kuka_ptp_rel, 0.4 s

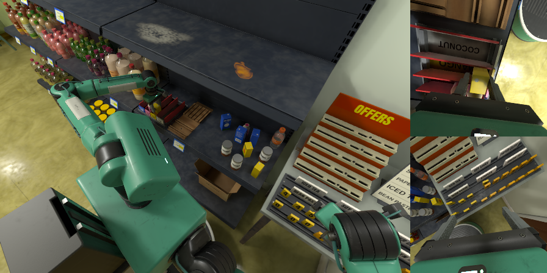R joints 132 85 -80 132 -73 113 -120, 357 -409 372, 41 -9 -91, -21 -98 0, 110. L joints 73 92 -79 112 89 -85 -61, 428 541 67, 0 0 -100, -99 -16 0, 43. Torso joints 441. Base. Camera 39 -248 916, 43 41 -81, 71 -70 2

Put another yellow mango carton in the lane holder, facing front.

L: PTP_REL {A1 0.28, A2 0.11, A3 0.48, A4 0.13, A5 0.30, A6 -0.70, A7 0.01}
